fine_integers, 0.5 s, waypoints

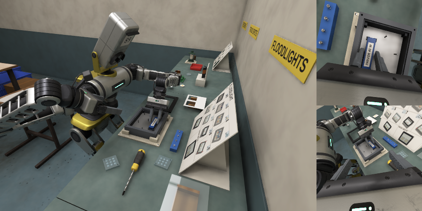R 266 -267 248, 26 81 -53, 95 -32 -4, 110. L 348 -29 50, 4 -49 -87, -100 -9 0, 32. Base. Camera 646 -685 566, -34 79 -50, 91 41 4
26587,-26706,24795,-19038,-13316,-10271,11000,34764,-2866,5025,20301,-18518,5261,3217,0,0,0

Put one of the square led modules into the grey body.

26586,-26707,24795,-19037,-13316,-10271,11000,36284,-588,9543,21281,-17874,5328,7017,-14,0,0
